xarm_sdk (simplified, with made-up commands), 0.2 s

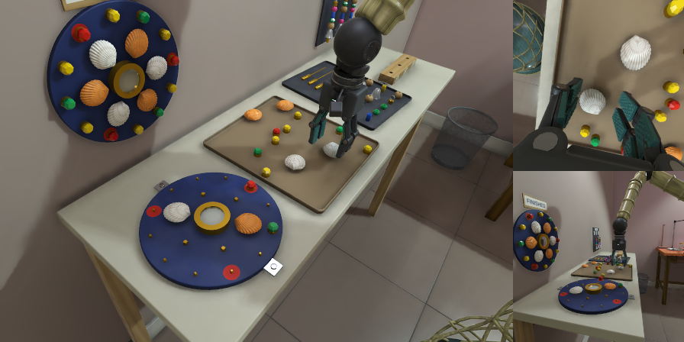R 657 -231 50, 0 1 -100, 94 -33 0, 61. Base. Camera 630 418 523, 21 -70 -69, -93 -35 6
arm.set_servo_cartesian([656.9, -230.9, 50.0, -179.8, -0.7, 70.5])
arm.set_gripper_position(464)
base.move(0.0, 0.0, 0.0)

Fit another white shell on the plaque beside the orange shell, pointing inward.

arm.set_servo_cartesian([656.6, -231.8, 49.6, -179.8, -0.6, 70.5])
base.move(-0.1, 0.0, 0.0)
